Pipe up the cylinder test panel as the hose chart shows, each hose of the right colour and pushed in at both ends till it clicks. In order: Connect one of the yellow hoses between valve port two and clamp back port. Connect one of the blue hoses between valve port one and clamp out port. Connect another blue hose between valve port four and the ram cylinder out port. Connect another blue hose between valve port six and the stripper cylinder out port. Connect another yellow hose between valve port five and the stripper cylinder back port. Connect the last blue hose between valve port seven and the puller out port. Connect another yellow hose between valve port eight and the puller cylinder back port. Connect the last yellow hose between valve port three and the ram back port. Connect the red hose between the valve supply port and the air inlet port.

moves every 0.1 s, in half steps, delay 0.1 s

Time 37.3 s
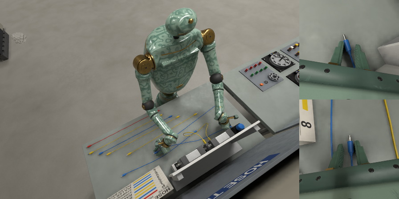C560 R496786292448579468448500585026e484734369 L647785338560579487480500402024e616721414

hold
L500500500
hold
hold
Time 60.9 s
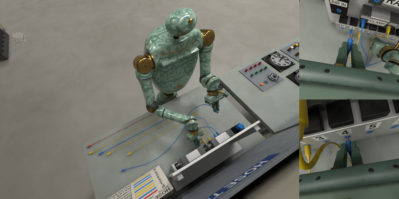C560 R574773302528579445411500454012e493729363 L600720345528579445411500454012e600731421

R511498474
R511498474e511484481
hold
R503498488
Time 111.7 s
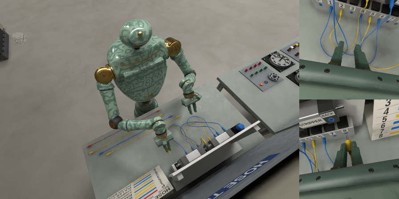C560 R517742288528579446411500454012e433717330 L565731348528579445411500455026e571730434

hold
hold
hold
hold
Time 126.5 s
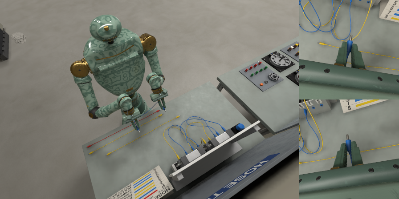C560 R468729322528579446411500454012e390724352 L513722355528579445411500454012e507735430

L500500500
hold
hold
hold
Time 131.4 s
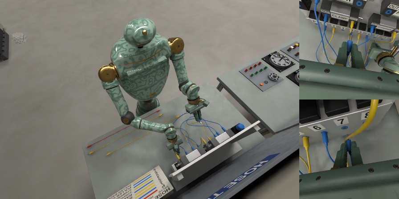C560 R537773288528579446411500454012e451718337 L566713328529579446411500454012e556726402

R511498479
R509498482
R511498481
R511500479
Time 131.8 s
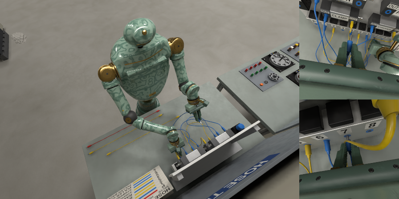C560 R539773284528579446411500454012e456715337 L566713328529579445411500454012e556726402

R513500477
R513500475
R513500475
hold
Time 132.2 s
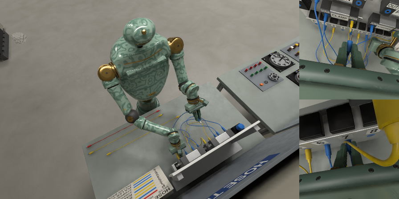C560 R540773282527580447411500454012e460713337 L565712328529579445411500454012e556726402

R505500488
R504500496
R502500496
hold
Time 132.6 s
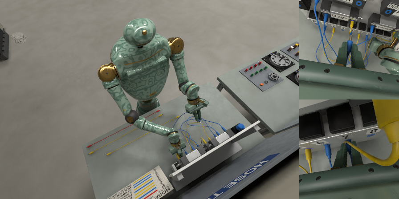C560 R540773282527580446411500454012e459713337 L566713328529579445411500454012e556726402

hold
hold
hold
R500500500500500500500
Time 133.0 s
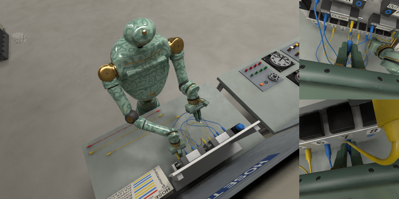C560 R540773282528580446411500454012e459713337 L566713328529579445411500454012e556726402

hold
hold
hold
R500500500500500500514
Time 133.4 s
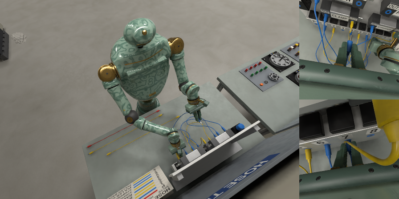C560 R540773282528580446411500454012e459713337 L566713328529579445411500454012e556726402

hold
R498500502
R485490531498500498500
R467478568
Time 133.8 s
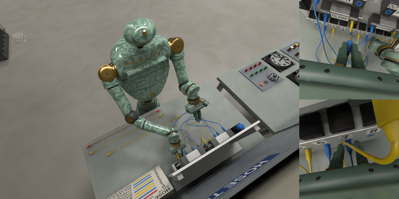C560 R540773283528580446411500454026e459713337 L566713328529579445411500454012e556726402

R450468584
R438462583e421542515 L498498500
R427454561 L491502482
R416448538500498502500 L480508457
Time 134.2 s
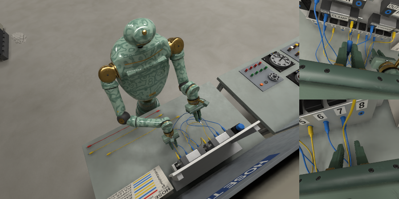C560 R529766300529579446411501454026e443723339 L566713327528579445411500454012e556726402

R409444522 L473510441
R405442516 L471510439
R405440514e418494500 L471508441
R409440514e422488497 L474508443
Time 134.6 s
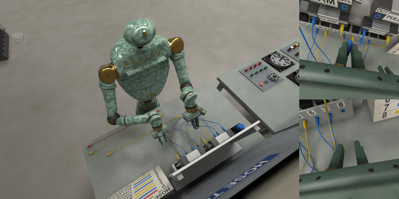C560 R509754304529579446412501453026e425726340 L560715315529579446411501453012e557722397

R436460511 L482504461
R472484505 L491502484
hold
hold
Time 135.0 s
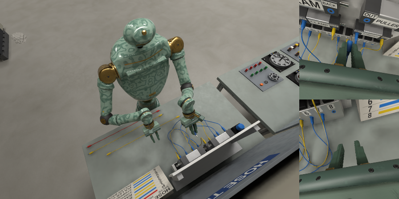C560 R498747306529579446412500453026e413724340 L557716308529579446411500454012e557718393

R500500500 L500498502
L498498500
L491502480502500502500
L484506459506500504500
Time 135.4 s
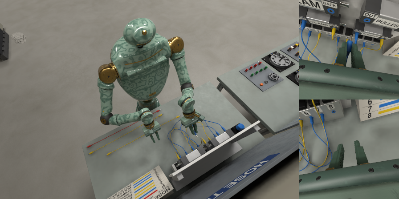C560 R499747306529579446411500453026e413724340 L557716308528579446411500454012e557718393

L484506447506500504500
L486504447506500504500
L494502458
L505498470
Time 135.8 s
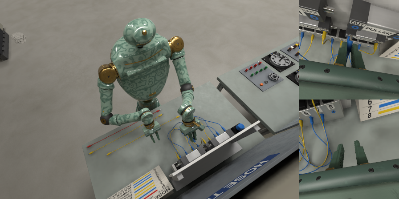C560 R499747305528579446411500454026e413724340 L554718297526583450411500454012e555711385

L509498478
L509498482
L509498482
L509498482
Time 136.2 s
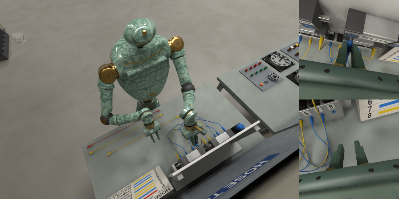C560 R499747306528579446411500453026e413724340 L556718292526582450411500454012e556707382

L511500479
L513500477
L513500477
L509500484
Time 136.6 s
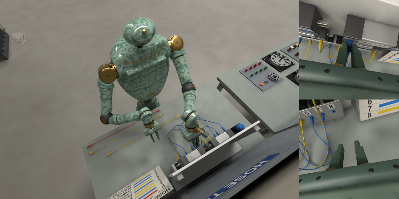C560 R498747306529579446411500453026e413724340 L557718290525583451411500454012e556704380

L506500490
L502498498e510504506
L502498500
L502498500
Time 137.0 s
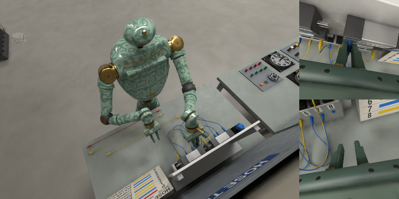C560 R499747305528579446411500453026e413724340 L557718290526583451411500454012e557704381

hold
hold
L500500500500500500500
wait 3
L500500500500500500514
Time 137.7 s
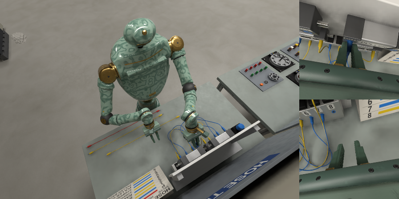C560 R499747306528579446411500453026e413724340 L557718290526583450411500454012e557704381

hold
hold
R486500503500506500500 L489492524
R462504506500518500500 L471484563498500500500
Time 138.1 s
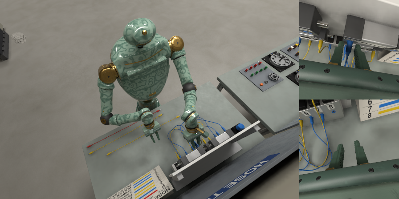C560 R499747305528579446411500453026e413724340 L557718290526583450411500454026e557704381

R446506508498524500500 L470492593498494498500
R442506511498526500500 L486512603498484498500
R442506509500526500500 L502536600500478498500
R442506507500526500500 L514548597502474498500e477566567
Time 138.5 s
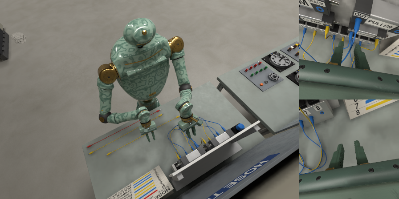C560 R489748307520579442405500467026e409726345 L552717306529582450413499450026e553717389

R444506506500526500500 L518552595502474498500
R442508509500526502500 L520554597500474498500
R442506511500526502500e475506525 L520554597500472498500
R442506509500526500500e475504525 L520554597500472498500
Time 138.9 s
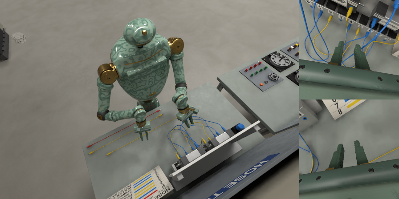C560 R477750308509579439401500486026e403729351 L556728326538581455424500435026e549730405

R442508509500526500500 L518554597500474498500
R442508509500526500500 L518556597500474498500
R444506510498526502500 L518554597500474498500e504524596
R444506508498526502500 L518554599500474498500e510516598
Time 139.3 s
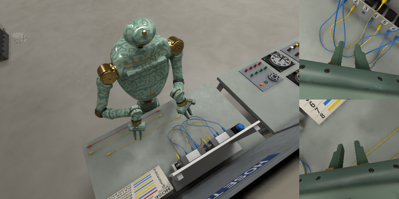C560 R464751310498579439400501505026e398730357 L560739347547580462437500422026e547738424

R444506508500524500500 L518554597500474498500e510508600
R442506509500524500500 L518554597500472498500e510502600
R456504508500520502500 L513538573500480498500
R480502505 L505518534
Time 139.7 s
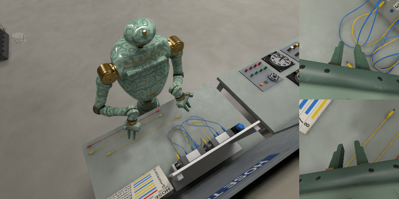C560 R452753312486579440403500523026e393730364 L563751367554579471453499411026e550740445

hold
R500500498500500500500
R500500500 L500498500
hold
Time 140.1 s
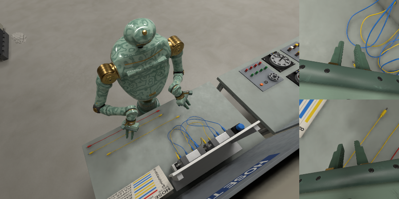C560 R449753312483579441404500527026e393731366 L564753371556579473457500410026e551740450

B500497500
B500489500
B500478500
B500469500
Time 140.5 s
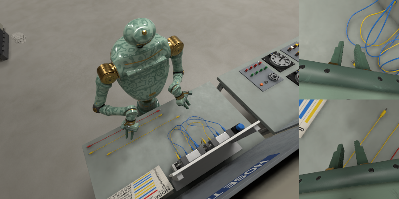C560 R448753312483579441404500527026e391731365 L563753371555579473457500410026e549740449

B500462500
B500457500
B500456500
B500458500
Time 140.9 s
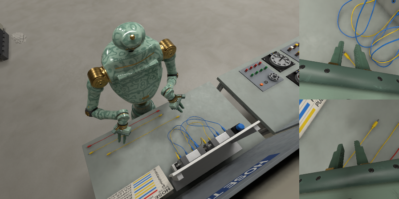C560 R434753304483579441404500527026e377731358 L549753363556579473457500410026e535740442

B500463500
B500471500
B500481500
B500491500
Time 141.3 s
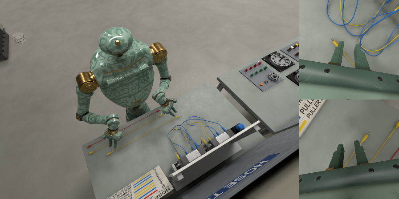C560 R420753297483579441404500527026e363731351 L534753356556579473457500410026e521740435

hold
hold
hold
hold
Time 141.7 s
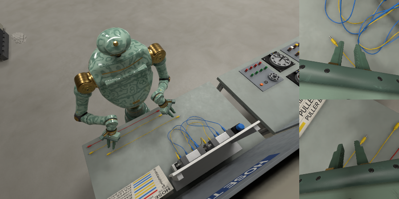C560 R418753296483579441404500527026e361731350 L533753355556579473457500410026e519740434

R488516499500512500500 L506516508500488500500
R480532497500526500500 L515532517500478500500
R476540497500532500500 L517540521500474500500
R476540495500532500500 L517538519500472500500
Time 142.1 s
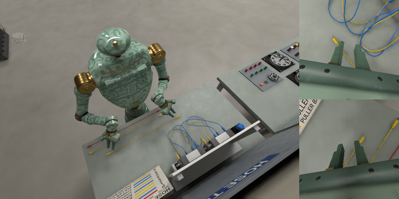C560 R416757296478579443407500536026e363732352 L534756357557579478464500407026e518740434

R474540495500532500500e515510513 L517538519500472500500
R474540497500530500500 L515540519500472500500
R476538497498530500500 L515540519500472500500e490502500
R478536499500528498500 L515536519500474500500
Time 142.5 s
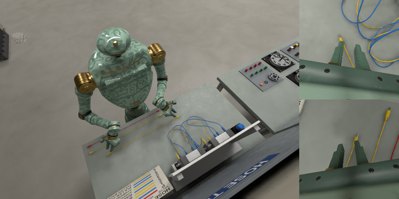C560 R411765295465579449417500556026e366734355 L538765361561579490484500401026e514741436

R488522499500518498500 L511520512
L502506504500496500500
hold
R500498502
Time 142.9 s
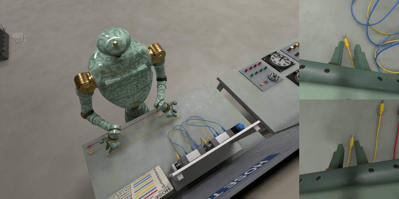C560 R408771294459579454426500567026e369736357 L540770363562579497496500400026e513741436

R498502500500502500500 L500504500500498500500
R494520494500514500500 L506520500500486500500
R490538490500526500500 L514538499500474500500
R487546489500532500500 L516548499500468500500
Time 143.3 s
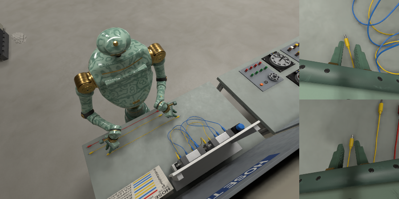C560 R407772294457579456429500570026e370736357 L541772364562579500500500400026e512741435

R489548488500532500500e544514504 L514550499500468500500
R492544490500522500500e530508501 L512544501500480500500
R492536494 L512536503500492500500
R494520498 L508522504
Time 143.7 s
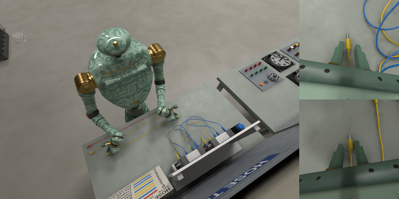C560 R405783292449579467445500584026e378739357 L544782363560579513521500402026e509742429

hold
R500500500
hold
R500500500500502500474 L500500500500500500474
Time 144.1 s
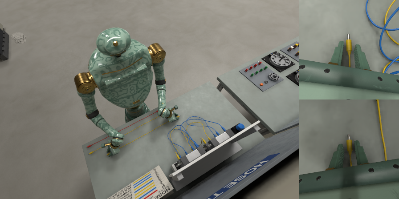C560 R404785291448579467445500584026e377738357 L545785364560579514522500402026e510742429

hold
hold
hold
hold
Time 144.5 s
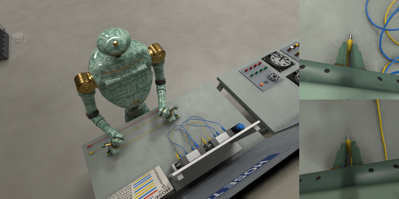C560 R404785291448579467446500584012e378739357 L545785364560579514522500402012e510742429

hold
R504454500 L500468500e496500500
R512414499500496500500e539512528 L500436500e486502497
R534416503500486500500 L502428494500504500500
R558442503498474502500 L505434488500508500500
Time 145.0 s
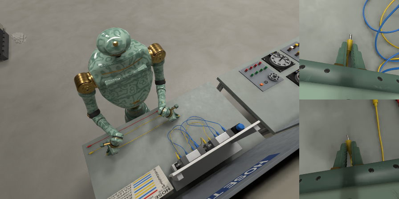C560 R405776291450580466445500584012e381740359 L545778363560579513521500402012e509742429

R576460501498466502500 L507444480500516500500
R586466502500462502500e521500481 L507452476500522498500
R588470504500462500500 L509456474500526498500
R588470504500462500500 L509456472500526500500e530496491
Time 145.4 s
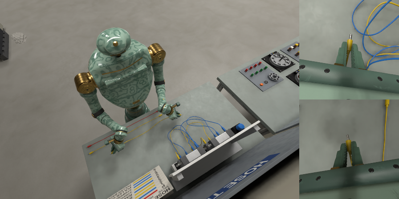C560 R420766292458579455428500569012e388741359 L546766360561579506510500401012e509742426

R588470504502462500500 L507456472500526500500e531496487
R588470502502462500500 L509456470500526500500
R588472502500462498500 L509458470500526500500
R588472504500462498500e526490465 L509458472500526500500
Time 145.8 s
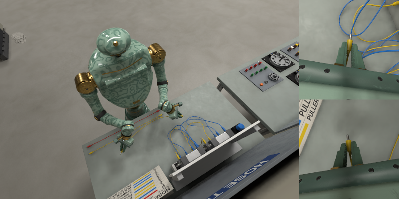C560 R439760292471579446411499546012e394740354 L548757353561579494491500400012e515741424

R588470506500462500500e530488463 L507456472500526500500
R588470506500462500500e534486462 L507456472500526500500
R590470506500462500500e534484464 L507456470500526500500
R590470506500462498500e536480462 L507458470500526500500
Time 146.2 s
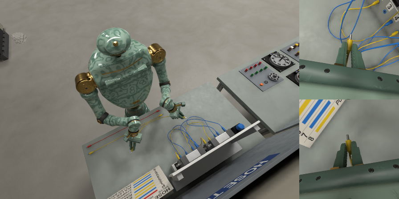C560 R458754294487579440402500520012e401738347 L549748347559579483472500404012e520740420

R588470506500462498500e536478460 L507458472500526500500
R588470506500462498500e536476458 L507456472500528500500
R590470506502462500500e538472458 L507456472500528500500
R588472506502462500500e538468458 L505456472500526500500
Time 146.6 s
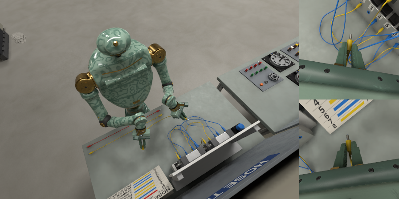C560 R477747295505579438400500492012e409733339 L551738341555579471453500412012e525738415

R584476506500462498500e532466459 L505456472498526500500
R580484505500462498500e524466459 L505456470498526500500
R572500499504468494500e514468459 L505456470500526500500
R564520493505474488500 L505456472500526500500
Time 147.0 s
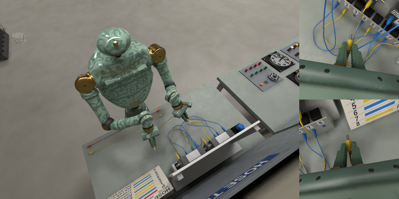C560 R496743296521579442406499465012e417726330 L552729335548579461437500423012e530735409

R551548484511484477500 L505458472500526500500
R541572478515494469500 L505456472500526500500
R531588473517498465500 L503456472500526500500e521478467
R525598471517500465500 L505456474498526500500
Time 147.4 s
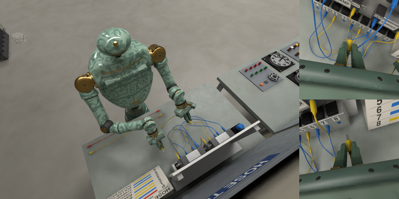C560 R508752293538578451412514455012e416723325 L553720328539579453423500436012e533731402

R521600467517500465500 L505456474498526500500
R519594471517500467500e488504501 L503458476500524500500
R509558482509500478500 L501474484500514500500
R500520492 L500490494
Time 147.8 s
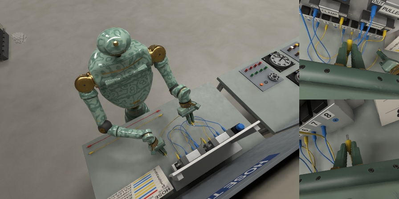C560 R514773287556573460419540458012e412724325 L554711323530579446412500452012e537726395

hold
R498500500
hold
R504500498502500500500
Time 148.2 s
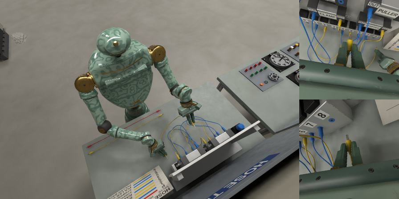C560 R514775286559571461420543458012e412724325 L554710322529579445411500454012e538726394

R526494493
R547490486
R553490482
R549490480
